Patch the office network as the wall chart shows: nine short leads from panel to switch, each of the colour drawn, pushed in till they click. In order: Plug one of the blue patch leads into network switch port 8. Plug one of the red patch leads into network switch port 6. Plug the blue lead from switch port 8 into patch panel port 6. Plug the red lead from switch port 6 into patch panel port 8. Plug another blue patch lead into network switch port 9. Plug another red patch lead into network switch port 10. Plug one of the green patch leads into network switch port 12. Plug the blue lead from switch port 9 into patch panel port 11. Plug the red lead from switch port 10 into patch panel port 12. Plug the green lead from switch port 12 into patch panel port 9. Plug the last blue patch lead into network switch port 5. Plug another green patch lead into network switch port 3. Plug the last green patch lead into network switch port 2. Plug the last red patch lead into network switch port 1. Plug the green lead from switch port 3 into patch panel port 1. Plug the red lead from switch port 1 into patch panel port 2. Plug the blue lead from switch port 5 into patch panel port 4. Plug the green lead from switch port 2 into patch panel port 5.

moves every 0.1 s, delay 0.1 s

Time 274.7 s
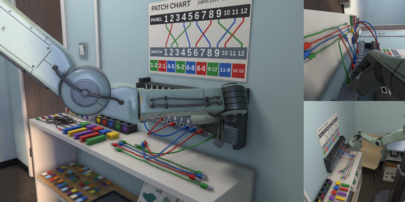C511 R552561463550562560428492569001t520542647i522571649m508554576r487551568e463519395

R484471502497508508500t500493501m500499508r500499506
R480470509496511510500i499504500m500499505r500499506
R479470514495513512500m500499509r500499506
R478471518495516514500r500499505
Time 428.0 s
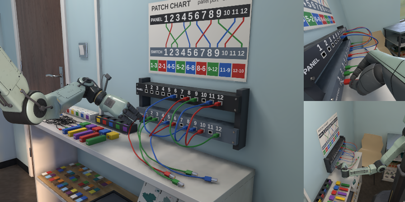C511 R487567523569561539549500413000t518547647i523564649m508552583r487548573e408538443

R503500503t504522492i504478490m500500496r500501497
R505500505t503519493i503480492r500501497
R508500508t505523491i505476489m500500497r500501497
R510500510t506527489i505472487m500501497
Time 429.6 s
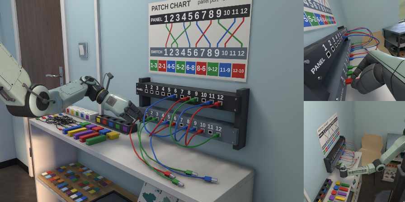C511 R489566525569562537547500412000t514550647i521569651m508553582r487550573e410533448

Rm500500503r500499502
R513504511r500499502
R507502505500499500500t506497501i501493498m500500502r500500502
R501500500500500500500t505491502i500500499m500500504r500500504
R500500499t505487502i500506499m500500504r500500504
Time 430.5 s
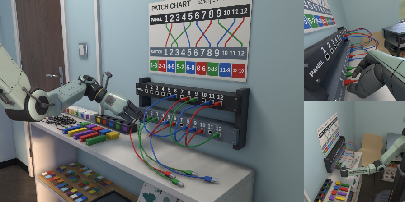C511 R487564523569562538549500413010t520535649i521576650m508553590r487549579e408537444

R491483482493494501500t500501500
R493488471486490502500i500499500
R494496462480486503500
R495506458476483503500
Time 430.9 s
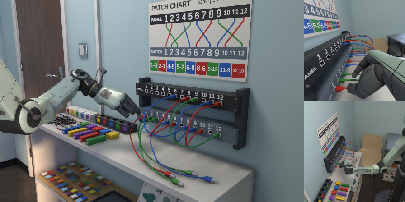C511 R483559512560572535562486423009t520536649i521576650m508553590r487549579e405545432

R495514457473481503500
R494520456471480503500
R493524456469479503500
R494525455468479503500
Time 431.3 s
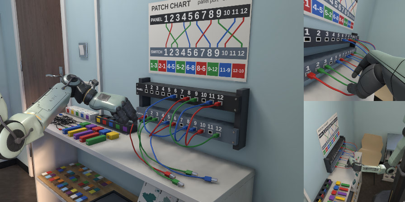C511 R479568492548586517582463457009t520536649i521575650m508553590r487549579e401554412

R497525455467478503500
R503524456467478503500
R508521457468479503500
R514518459469480502500
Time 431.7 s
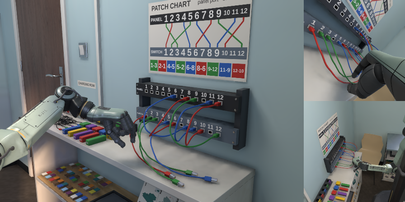C511 R480578471542590488591458507009t520536649i521575650m508553590r487549579e396558394

R519515461471481502500
R523513463472482501500
R528511466473482501500
R533509469474483501500
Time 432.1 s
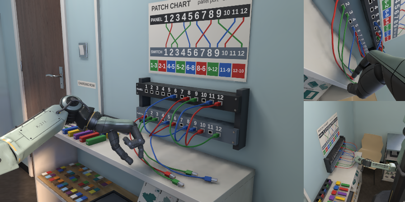C511 R490584454547580463584473547009t520536649i521575650m508553590r487549579e394559386

R537507473476485500500
R539506478480487500500
R538504485486491500500
R534502492492494499500
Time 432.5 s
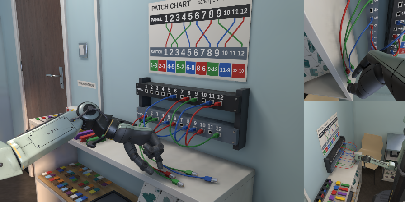C511 R507586443555567450573491568009t520536649i521575650m508553590r487549579e396559387

R524501497
R514500500499499500500
R506499501
hold
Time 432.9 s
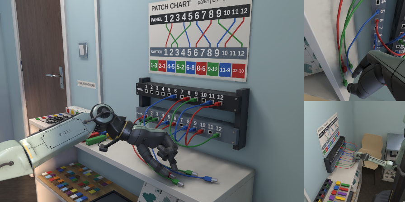C511 R514586442556566449571493570009t520536649i521575650m508553590r487549579e400559390

hold
R502502498t500498500i500503500
R504505496500501499500
R505509495
R506510494500501500500
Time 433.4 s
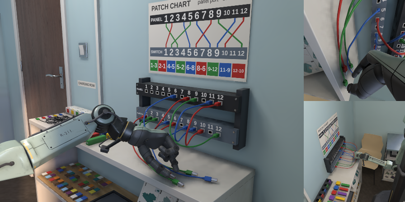C511 R516587441556565449571493570012t520534649i521578650m508553590r487549579e400559390

R506511494
R504510496
R502508498
R500505499
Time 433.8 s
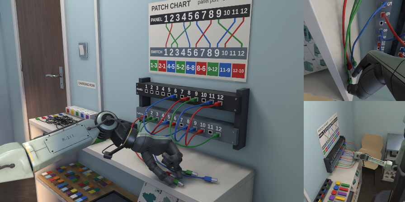C511 R518592439556565449572493569012t520534649i521578650m508553590r487549579e400558390

R500502500
Rt501500500
hold
Rt502500500
Rt502502500i500498500
Rt502505500i500495500
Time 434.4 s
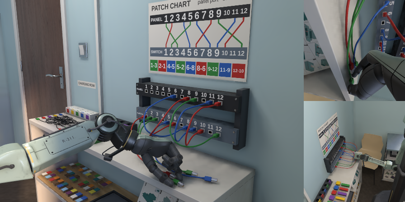C511 R518593439556565449572493569012t518534648i521578650m508553590r487549579e400558390

hold
Ri500495500
Rt502504500i501495500
Rt502504500i501495500
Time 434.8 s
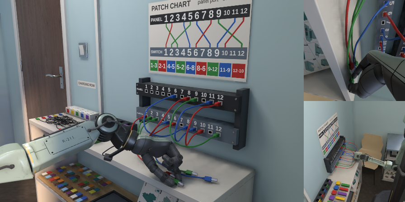C511 R518593439556565449572493569006t518538648i521572650m508553590r487549579e400558390

Rt502504500i501495500
Rt501502499i500497499
Rt502507498i501492497m500500497r500500498
Rt503512496i502488495m500499496r500500496
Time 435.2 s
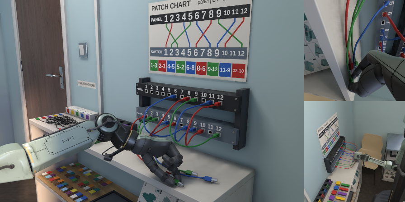C511 R518593439556565449572493569003t518539648i521569650m508553589r487549579e400558390

Rt503513496
Rt503514496i502488496m500500496r500500497
Rm500500496r500500497
Rm500500496r500500497
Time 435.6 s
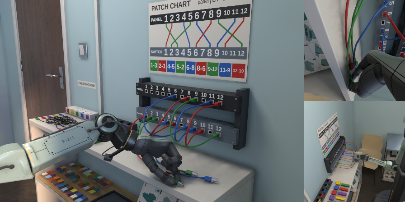C511 R518593439556565449572493569001t518541648i522569650m508553584r487549575e400559390

Rm500500496r500501497
Rm500500496r500501497
R499499500
R497496500m500500497r500501497
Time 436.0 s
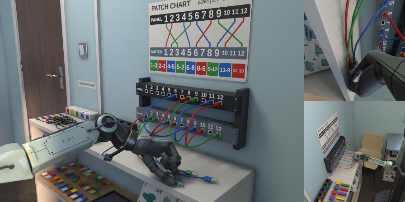C511 R517593439556565449572493569001t518541648i522569650m508552579r487550571e400559390

R491493501501499500500t502508498i501492497m500501497r500501497
R481490502501497500500t502504499i501495499
R470489506501493501500r500501499
R463489511501490502500t502506498i501494498
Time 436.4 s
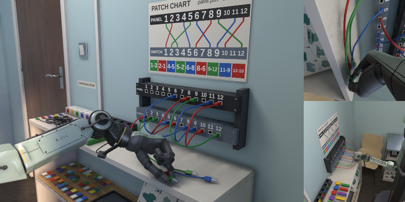C511 R510589441558566453568492573002t519540648i522569650m508553577r487551568e395559385

R460489518501486502500t501507498i501492497
R462488524502482503500t501509498i501491497
R465488529502481503500t501511497i501491497
R468487533501481502500t502512497i502489497
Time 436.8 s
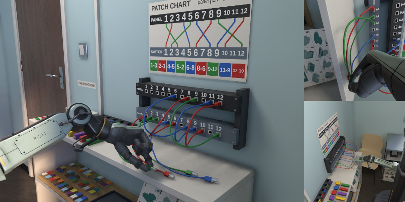C511 R493584451565569469549492587002t518540648i522569650m508553576r486552568e387559378

R472485537500480502500t502513496i502488495
R476482540499479502500m500501499r500500499
R480478541499477502500t503513496i502487495
R483475541499476501500i502487496
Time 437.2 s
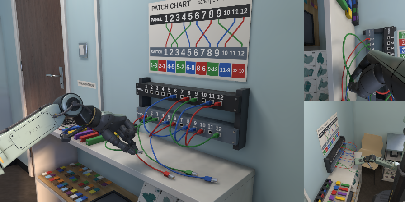C511 R482576469570570490519495598002t518541648i522569649m508554576r486552567e389559379

R488473540499476500500
R492472540499477500500
R496471539500477500500
R499470537500477499500
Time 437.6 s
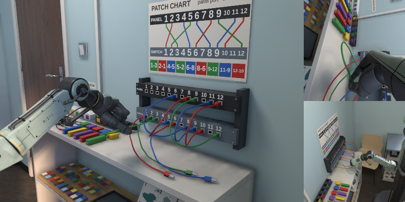C511 R478564487570570513485497599002t518541648i522569650m508554575r487551567e397559389

R503470537499478498500
R506470537500479498500
R508470537501479498500
R511470536501480498500
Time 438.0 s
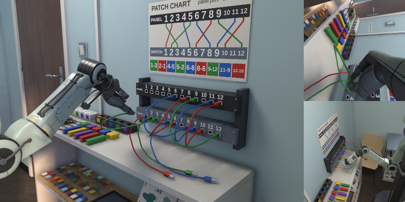C511 R479553502566568532458498591002t518541648i522569650m508554575r487551567e407556400

R512471535501482497500
R512474532502484497500
R511480526502487498500
R510486520502491499500
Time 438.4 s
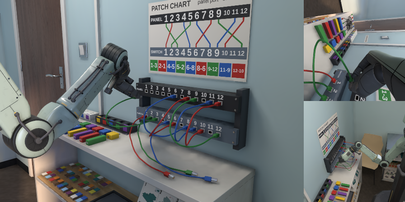C511 R485540518558564551434500575002t518541648i522569650m508554575r487551567e425547417

R507493512501496500500
R504498505
R502499502t503511497i502489496
Rt503506499i501493498
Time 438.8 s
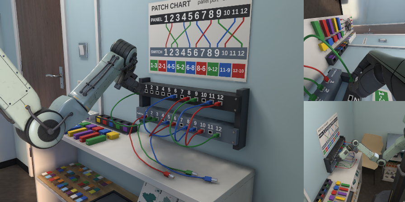C511 R487538522556564554431499573002t518541648i522569650m508554575r487551567e428545420

Rt503505499i501494498m500500501r500500501
Rm500499501
Rt502506499m500499502
Rr500500501
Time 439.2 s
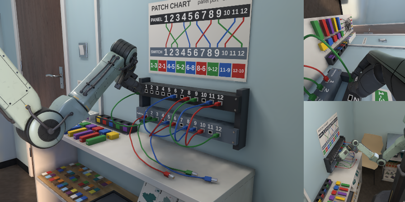C511 R487538522556563554431499573002t519540648i522569650m508554577r486551568e428545420

hold
hold
hold
hold
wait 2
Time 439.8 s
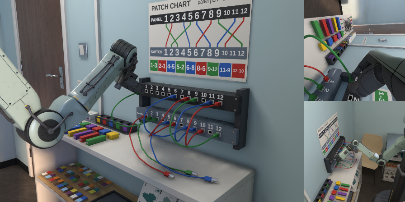C511 R487538522556563554431499573002t519540649i522569650m508553577r486552569e428545420

hold
hold
hold
hold
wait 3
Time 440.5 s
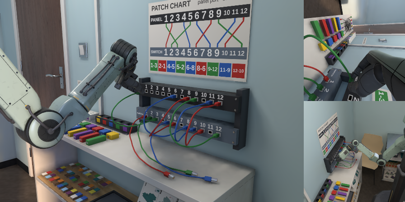C511 R487538522556563554431499573002t519540649i522569650m508553577r486552569e428545420

hold
hold
hold
hold
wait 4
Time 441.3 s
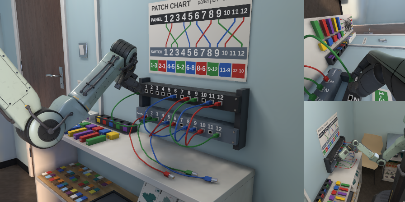C511 R487538522556563554431499573002t519540649i522569650m508553577r486552569e428545420

hold
hold
hold
hold
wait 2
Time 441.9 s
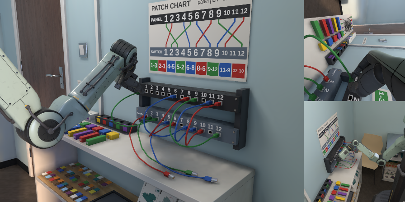C511 R487538522556563554431499573002t519540649i522569650m508553577r486552569e428545420

hold
R501500502
R502500504
R503500504
R503500503
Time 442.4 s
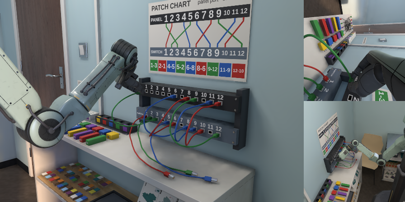C511 R487538523556563554431499573002t519540649i522569650m508553577r486552569e429544421

R502500503
R502499502
R502499502t501507498i500495499
R502500502
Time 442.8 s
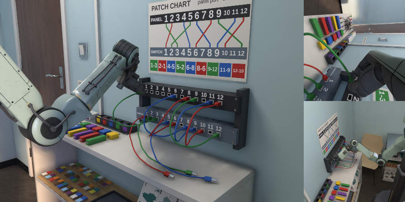C511 R489538524556563554431499573002t519540649i522569650m508553577r486552569e429544421

R502500502
R502500502
R502499502
R502499502
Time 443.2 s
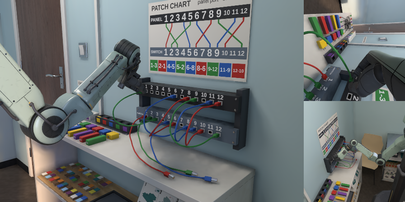C511 R489538525556563554431499573002t518541648i521570651m508553577r486552569e430543422

Rt501507498i501492497
Rt502508498i502491497m500500499
Rt502510497i502490496r500500499
Rt502512497i502489497
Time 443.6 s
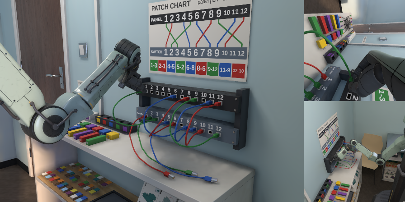C511 R490538526556563554431499573002t519541648i522569650m508553577r486552569e430543422

Rt501513496i501488496m500501499
Rt502517494i503483494
R502501502t503529489i505471487m500500501r500500501
R503500504t505537483i507463480
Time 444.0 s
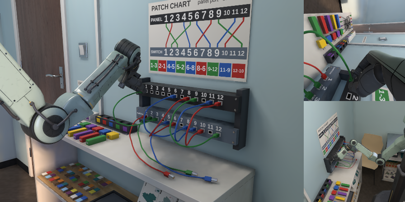C511 R490538526556563554431499573001t519541648i522569650m508554576r486551568e430543422

R505500506m500499500
R507501508t505538482i507463480m500500499r500500499
R509501509t505537483
R509501509
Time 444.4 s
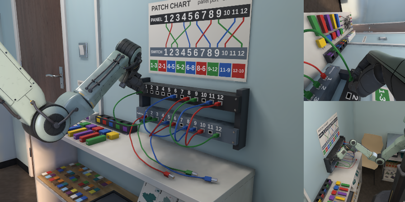C511 R491538527555564553431499573000t519542648i522568650m508554576r486551568e431542424

R510501510
R511502511
hold
R509502510501500499500
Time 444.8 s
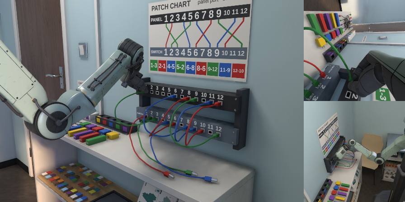C511 R492538528555564553431499573000t521542648i522567650m508554576r487551567e432541425

hold
R509502509
R508502508t502529488i505472487
R504501505t501510497i502490497
R500500501500499500500t500499500i499500500
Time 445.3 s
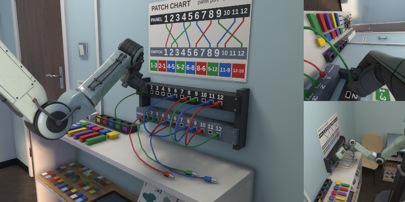C511 R492538528555564554431499572000t521541648i522567650m508554576r487551567e432541424

R499501498500494500500i499500500
R498502495499489500500i499501500
R498502492499486501500t500501500
R497501492499485501500t501498499i500502499
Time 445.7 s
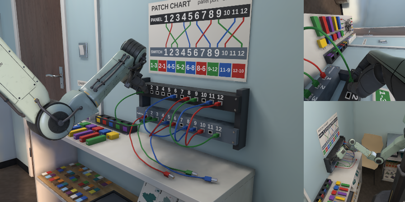C511 R491538527549564559423499564004t520538649i521570650m508554576r487551567e435540424

R497501493499486500500t501497499i500504499
R498501494499488500500t501496499
R499500496499493500500t500499500m500499503r500499503
Rt499501501i500502501m500497505r500497507
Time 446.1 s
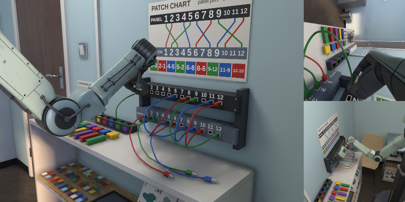C511 R489539524537565567413500549009t521535648i521573649m508554576r487551568e439537424

Ri499502501m500499508r500497508
Rm500500505r500498508
Rt499500500i500498500m500501509r500500506
Rt499504500i501495500
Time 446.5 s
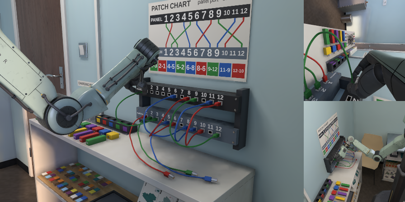C511 R489539524536565567412500548008t520537649i521576650m508552584r487548577e439537424

Ri501494500
Rt500504500i501494500
R500500500t500499500i500494500
Rt500499500i500494500
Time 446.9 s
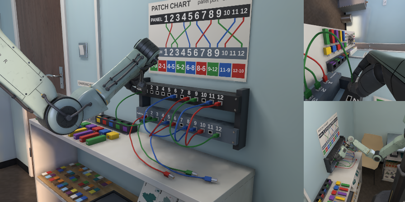C511 R489539524536565566412500548002t520540649i522569651m508552590r487549580e439537424

Ri501494500
Ri501495499
Rt501515496i503485494m500500498r500500499
Rt502525492i504476490m500499496r500500496
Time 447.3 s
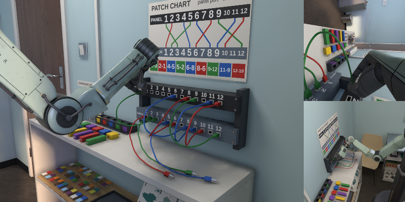C511 R489539524536565567412500548002t520538649i522565651m508552590r487549580e439537424

Ri504477490
Rt502525491i504476489m500500496r500500496
Rt502528489i505471486m500500496r500500497
R501500502t503531487i507468484m500500496r500500497
